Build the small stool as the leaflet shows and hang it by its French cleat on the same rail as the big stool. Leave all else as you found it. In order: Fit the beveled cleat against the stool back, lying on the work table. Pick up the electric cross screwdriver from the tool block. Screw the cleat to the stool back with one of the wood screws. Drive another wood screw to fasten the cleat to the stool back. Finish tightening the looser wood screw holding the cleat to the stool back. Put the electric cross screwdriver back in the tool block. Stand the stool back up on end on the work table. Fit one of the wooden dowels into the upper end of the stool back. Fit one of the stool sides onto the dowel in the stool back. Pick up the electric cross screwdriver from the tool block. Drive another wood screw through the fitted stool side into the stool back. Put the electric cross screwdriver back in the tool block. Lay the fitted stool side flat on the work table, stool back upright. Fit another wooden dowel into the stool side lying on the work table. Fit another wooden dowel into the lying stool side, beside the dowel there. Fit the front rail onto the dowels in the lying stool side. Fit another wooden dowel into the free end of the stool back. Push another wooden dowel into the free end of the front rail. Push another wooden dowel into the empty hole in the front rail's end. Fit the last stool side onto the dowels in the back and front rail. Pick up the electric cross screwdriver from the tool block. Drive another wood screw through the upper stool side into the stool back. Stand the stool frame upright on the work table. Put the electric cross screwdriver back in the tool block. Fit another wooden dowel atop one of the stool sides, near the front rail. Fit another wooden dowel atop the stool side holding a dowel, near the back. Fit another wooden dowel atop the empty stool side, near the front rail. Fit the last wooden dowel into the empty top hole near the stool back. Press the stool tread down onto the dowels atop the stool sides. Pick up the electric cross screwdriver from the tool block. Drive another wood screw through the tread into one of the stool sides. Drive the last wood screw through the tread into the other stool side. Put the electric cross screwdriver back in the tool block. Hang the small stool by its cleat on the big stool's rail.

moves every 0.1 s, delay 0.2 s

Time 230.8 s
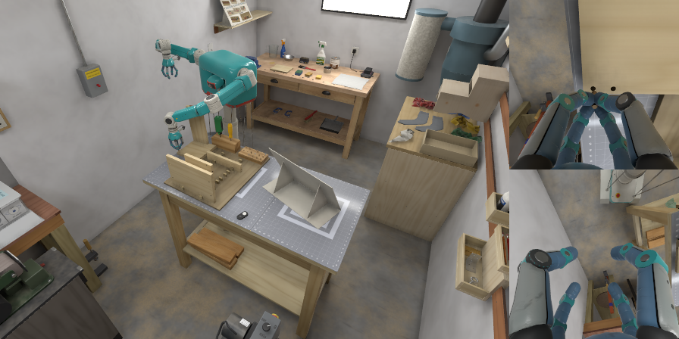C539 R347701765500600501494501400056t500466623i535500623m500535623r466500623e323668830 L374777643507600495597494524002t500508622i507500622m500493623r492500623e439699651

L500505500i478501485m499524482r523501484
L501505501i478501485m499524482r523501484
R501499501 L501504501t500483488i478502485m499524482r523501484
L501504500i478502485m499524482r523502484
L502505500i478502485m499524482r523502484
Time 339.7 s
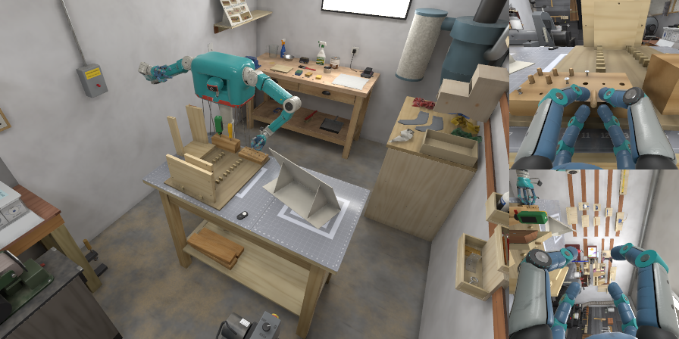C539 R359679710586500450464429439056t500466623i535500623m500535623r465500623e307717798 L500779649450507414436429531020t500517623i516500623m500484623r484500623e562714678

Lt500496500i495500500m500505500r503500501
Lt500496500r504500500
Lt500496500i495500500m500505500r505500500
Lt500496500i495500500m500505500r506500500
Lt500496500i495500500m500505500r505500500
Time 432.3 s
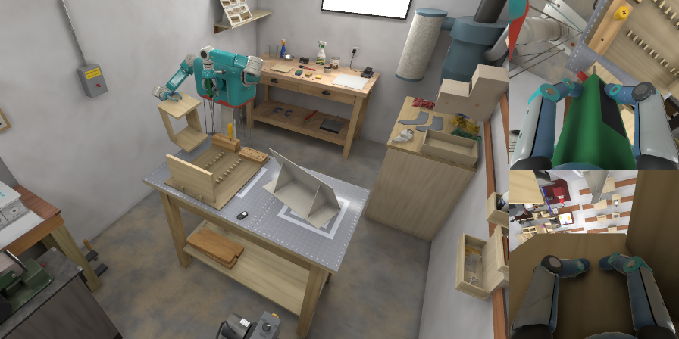C539 R384703665577505437540418541021t500484621i518500622m500518623r482500622e332734763 L432686674498600500573502432035t500525621i525500622m500477621r477500621e500641647

R497487492517512501500i461499464m501459463r540499464
R496489491518513501500i461499463m501459463r540499464
R496492492519513501500i461499463m501460463r540499464
R495495493519513501500i461499463m501460463r540498464
R493499493519513501500i461498463m501460464r540498465
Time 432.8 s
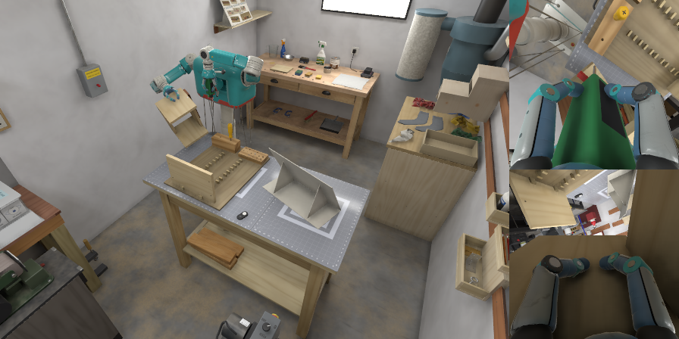C539 R382699659560529425549413505021t500483621i518500622m500518622r482500622e323717759 L432686674498600500573501432035t500525621i525500622m500477621r477500621e500641647

R492501493518512501500i460498463m501460464r540498465
R493505495518512501500i460498463m501460465r540498465
R492508496519513501500i460498463m501460465r540498465
R491510496520513500500t500530477i460498462m501461465r540498465
R490512497520513500500i460498462m501461466r540498465
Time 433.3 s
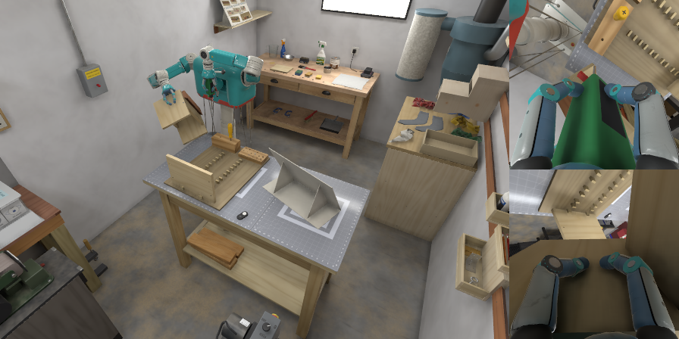C539 R377703654540554426549419467022t500482622i518500622m500518622r482500622e323705752 L432686674498600500573501432035t500525621i525500622m500477621r477500621e500641647

R490516498519512500500i460498462m502461466r540498465
R489519499519512500500t500530476i460498462m502461466r540498465
R488521501520512500500i459498461m502461466r540498465
R487522502520513500500i459498461m502461466r540498465
R488524503520513500500i459498461m502461467r540498466
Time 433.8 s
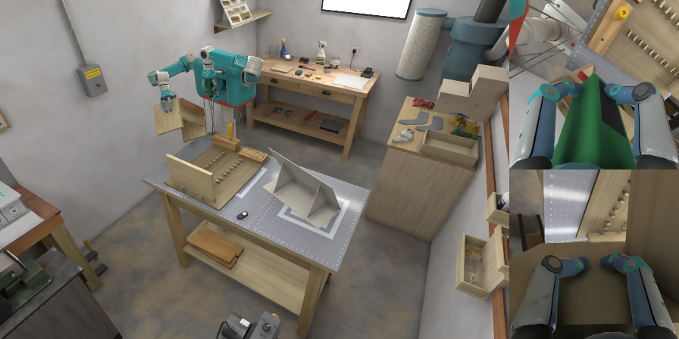C539 R370714652522576439539436434022t500482622i519500623m500518622r481500622e326698746 L432686674498600500573501432035t500525621i525500622m500477621r477500621e500641647

R487526504521512500500i459498461m502461467r540497466
R487528506521512500500t500531475i459498461m502461467r539497466
R486528507520512500500i459498461m502461467r539497466
R486528508520512499500i459498461m502462468r539497466
R486528510520512499500i459497461m502462468r539497466
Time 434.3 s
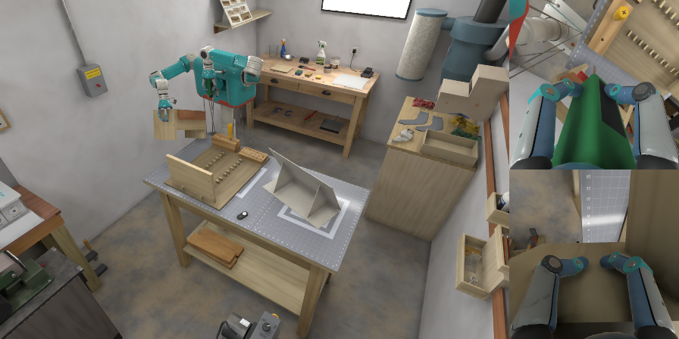C539 R362731653506592462523462410022t500482622i519500623m500518622r481500622e331696740 L432686674498600500573501432035t500525621i525500622m500477621r477500621e500641647

R488527510519511500500i459497461m502462468r539497466
R490523509516510500500i460497461m502462468r539497467
R493514507512507499500i460497461m502461468r539497467
R496507505508504499500i460497461m502462468r539497467
R499501504i460497461m502462468r539497467
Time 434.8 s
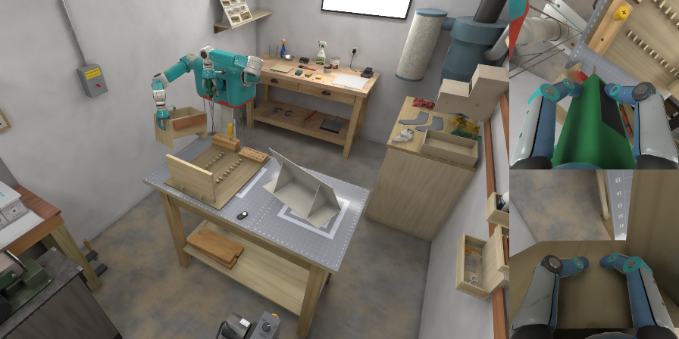C539 R355747657499599490502490401022t500482622i518500622m500518622r482500622e338698734 L432686674498600500573501432035t500525621i525500622m500477621r477500621e500641647

Ri460497461m502462469r539497467
Ri460497461m502462469r539497467
Ri460497461m502462469r539497467
Ri460497461m502462469r539497467
Ri460497461m502462469r539497467
Ri460497461m502462470r538497468
Rt500531475i460497461m502462470r538497468 L502497504
Ri460497461m502462470r538496468
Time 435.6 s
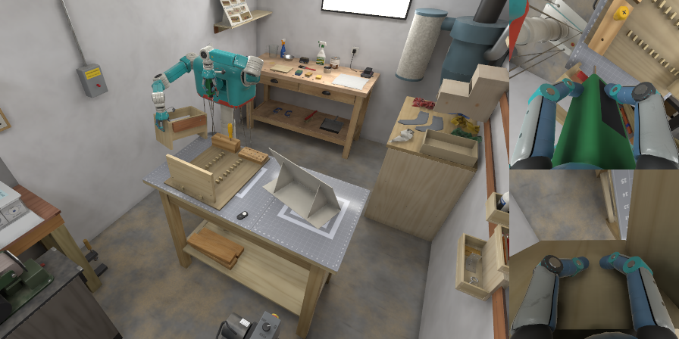C539 R354749658498600493500493400022t500482622i518500622m500518622r482500622e340699733 L432686674498600500573501432035t500525621i525500622m500477621r477500621e500641647

Ri460497460m502462470r538496467
Ri460497460m502462470r538496467
Rt500531474i460497460m502463470r538496467
Ri460497460m502463470r538496468
Ri460497460m502463471r538496468 B500500501
Ri460497460m502463471r538496468
Ri460497460m502463471r538496468 B500500503
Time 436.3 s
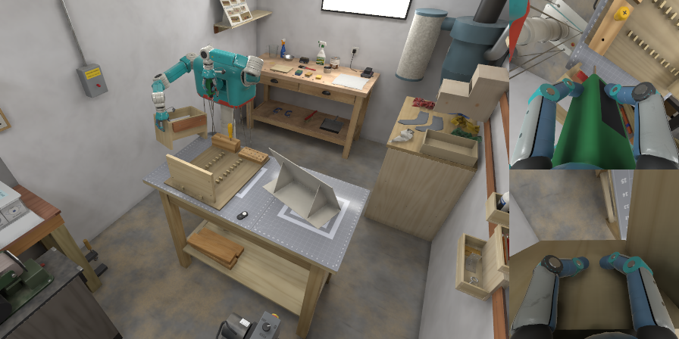C539 R354749658498600493500493400022t500482622i518500622m500518622r482500622e340699733 L432686674498600500573502432035t500525621i525500622m500477621r477500621e500641647

Ri460497460m502463471r538496468 B500500504
Ri460497460m502463471r538496468 B500500505
Ri460497460m502463472r538496468 B500500505
Ri460497460m502463472r538496469 B500500506
Ri460497460m502463472r538496469 B500501506
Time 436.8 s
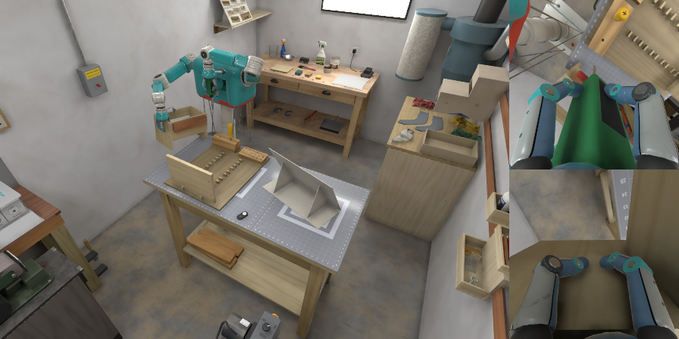C539 R354749657498600493501493400022t500482622i518500622m500518622r482500622e340699733 L433686674498600500574501432035t500525621i525500622m500477621r477500621e501641648

R502496502i460496460m502463472r538496469 B500501507
Ri460496460m503464472r538496469 B501501507
Ri460496460m503464473r538496469 B501501507
Ri460496460m503464473r538496469 B500502507
Ri460496460m503464473r538496469 B500502508
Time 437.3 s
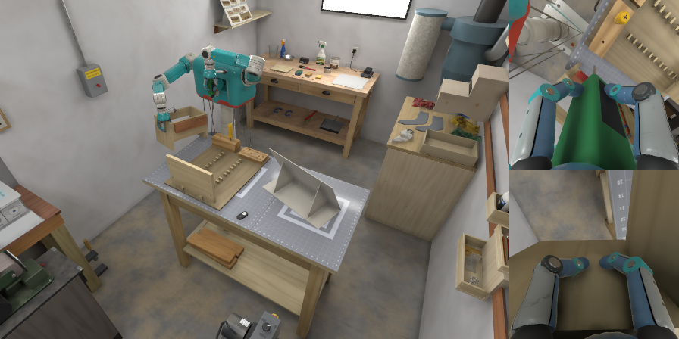C539 R356749656498600493504493400022t500483622i518500622m500518622r482500622e340699730 L434686674498600500575501434035t500525621i525500622m500477621r477500621e503641649

Rt501531474i460496460m503464473r538495469 B500502509
Ri460496459m503464473r538495469 B500503509
Ri460496459m503464473r538495469 B500503509
Ri460496459m503464473r538495469 B500504509
Rt501531473i460496459m503464473r538495469 B500504509
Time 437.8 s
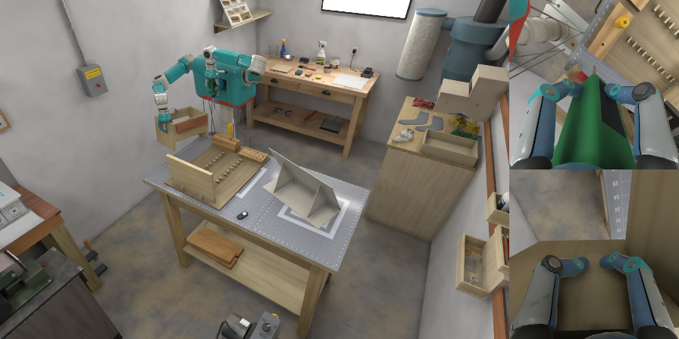C539 R359749653498600494507494400022t500483622i518500622m500518622r482500622e341699727 L436686674498600500577501436035t500525621i525500622m500477621r477500621e506641651

Ri460496459m503464473r538495469 B500504509
Ri460496459m503465473r538495469 B501505509
Ri460496459m503465474r538495470 B501505509
Ri460496459m503465474r538495470 B500506507
Ri460496459m503465474r538495470 B500506508
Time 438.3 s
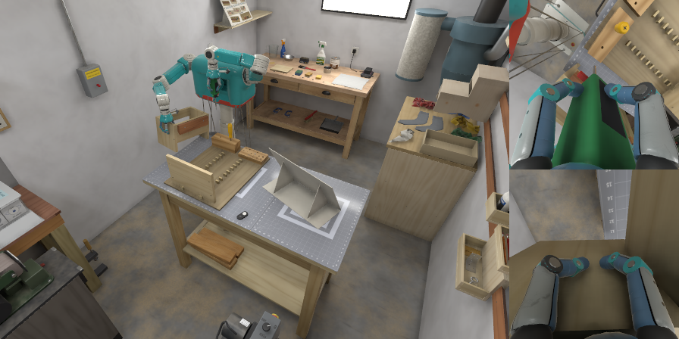C539 R362749650498600493511494401022t500483621i518500622m500518622r482500622e341699723 L439686674498600500579501439035t500525621i525500622m500477621r477500621e509641653

Ri460496459m503465474r538495470 B500506509
Ri460496459m503465474r538495470 B500507508
Ri459496459m503465475r538495470 B500507509
Ri459496459m503465475r538495470 B500507508
Ri459496459m503465475r538495470 B500508508
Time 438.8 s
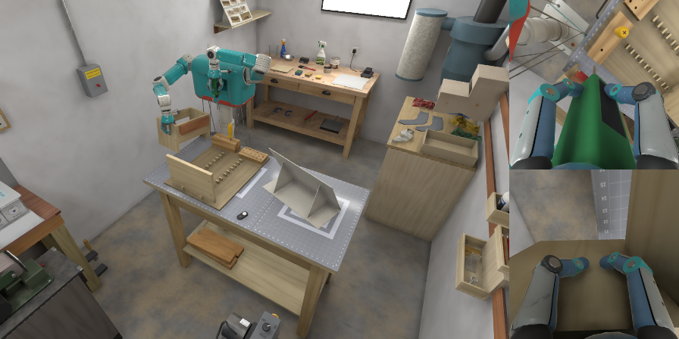C539 R365749648498600493514494401022t500483621i518500622m500518623r482500622e342699721 L441686674498600500581501441035t500525621i525500622m500477621r477500621e512641655

Ri459496458m503465474r537495470 B500508507
Ri459496459m503465475r537495471 B500509507
Ri459496459m503466475r537494471 B500509506
Rt501531473i459496459m503466475r537494471 B500509506
Rt501531473i459496458m503466475r537494471 B501509505
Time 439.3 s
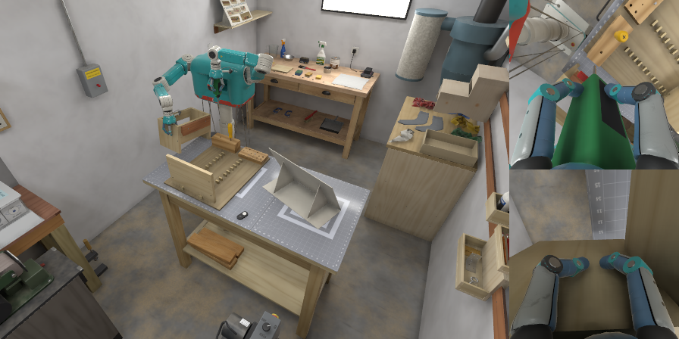C539 R368749646498600493517494402022t500483621i518500622m500518623r481500622e343699718 L443686674498600500583501444035t500525621i525500622m500477621r477500621e514641657

Rt501531473i459496458m503466475r537494471 B501510504
Rt501531473i459496458m503466475r537494471 B500510502
Rt501531473i459496458m503466476r537494471 B500510502
Ri459496458m503466476r537494471
Ri459496458m503466476r537494471 B501510502
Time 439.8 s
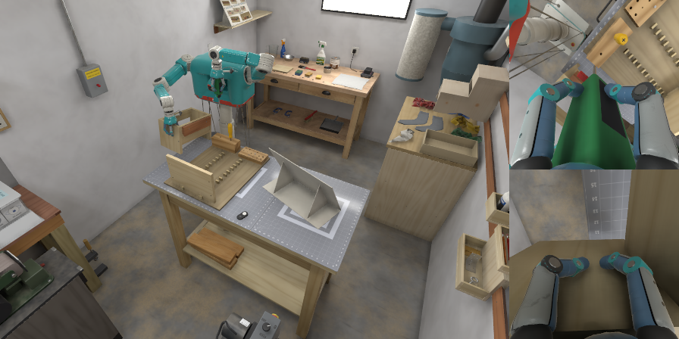C539 R370749645498600493518494402022t500483621i518500622m500518623r481500622e344699716 L445686674498600500584502445035t500525621i525500622m500477621r477500621e516641658

Ri459496458m503466476r537494471
Ri459495458m503466476r537494471 B500511501
Ri459495458m503466476r537494471 B500511504
Ri459495458m503466477r537494472 B501511509
Ri459495458m503467477r537494472 B501511512
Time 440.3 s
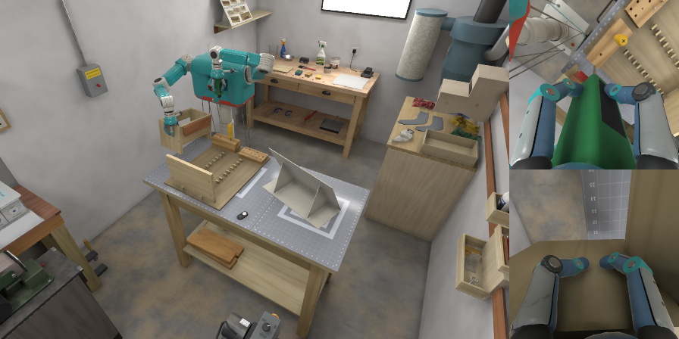C539 R370749644498600493519494402022t500483621i518500622m500518623r481500622e344699716 L445686674498600500584501446035t500525621i525500622m500477621r477500621e517641659

Ri459495458m503467477r537494472 B501511514
Ri459495458m503467477r537494472 B501512516
Ri459495458m503467477r537494472 B502513514
Ri459495458m504467477r537493472 B502513512
Rt501532472i459495457m504467477r537493472 B501514507
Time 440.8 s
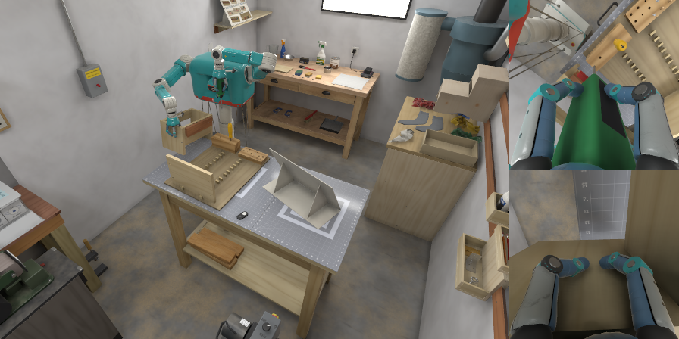C539 R375749641499600493523494403021t500483621i518500622m500518623r481500622e345699711 L448686674498600499586501450035t500525621i525500622m500477621r477500621e520641662

Rt501532472i459495457m504467477r537493472 B501514504
Rt501532472i459495457m504467477r537493472
Rt501532472i459495457m504467477r537493472
Rt501532472i459495457m504467477r537493472
Rt501532472i459495457m504467477r537493472
